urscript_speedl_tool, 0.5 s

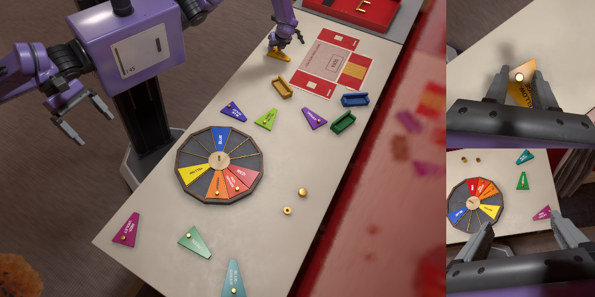R -336 658 489, 52 77 -37, -53 -5 -85, 94. L 253 998 1226, -9 91 41, 98 0 21, 38. Base. Camera 1029, 0 84 54, 100 0 0

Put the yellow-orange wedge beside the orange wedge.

speedl(in_tool([0.000, 0.000, 0.000, 0.00, 0.00, 0.00]), a=5) # right
rq_move(0) # right
speedl(in_tool([0.003, 0.001, -0.014, 0.00, 0.00, 0.00]), a=5) # left
rq_move(254) # left
set_base([0.000, 0.000, 0.000])
